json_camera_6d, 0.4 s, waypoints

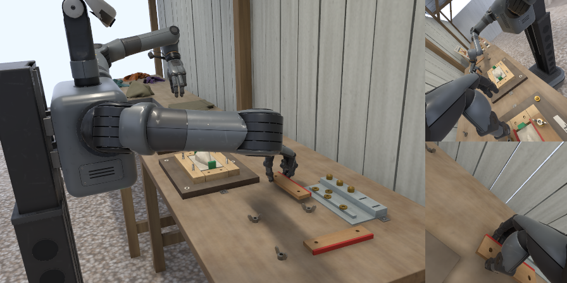R 219 110 1206, 6 94 33, 91 -19 37, 39, tips 16 15 124, 26 70 125, 6 71 124, -14 42 57. L -156 -212 1576, 6 94 32, -36 -28 89, 71, tips 16 -3 123, 27 -90 125, 6 -90 125, -13 -40 66. Base. Camera 542, -6 -94 -32
{"right": {"position": [0.219, 0.110, 1.206], "rotation": [-0.406, -0.281, 0.870, 0.912, -0.187, 0.365], "gripper": 0.039, "thumb": [0.016, 0.015, 0.124], "index": [0.026, 0.070, 0.125], "middle": [0.006, 0.071, 0.124], "ring": [-0.014, 0.042, 0.057]}, "left": {"position": [-0.156, -0.212, 1.576], "rotation": [-0.932, 0.171, -0.320, -0.358, -0.283, 0.890], "gripper": 0.071, "thumb": [0.016, -0.003, 0.123], "index": [0.027, -0.090, 0.125], "middle": [0.006, -0.090, 0.125], "ring": [-0.013, -0.040, 0.066]}, "base": [0.000, 0.000, 0.000]}

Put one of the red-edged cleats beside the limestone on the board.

{"right": {"position": [0.205, 0.086, 1.206], "rotation": [-0.597, -0.229, 0.769, 0.800, -0.246, 0.548], "gripper": 0.025, "thumb": [0.020, 0.056, 0.111], "index": [0.024, 0.048, 0.118], "middle": [0.006, 0.052, 0.117], "ring": [-0.013, 0.042, 0.057]}, "left": {"position": [-0.156, -0.212, 1.577], "rotation": [-0.932, 0.171, -0.320, -0.358, -0.283, 0.890], "gripper": 0.071, "thumb": [0.016, -0.003, 0.123], "index": [0.028, -0.090, 0.125], "middle": [0.006, -0.090, 0.125], "ring": [-0.013, -0.040, 0.066]}, "base": [0.000, 0.000, 0.000]}
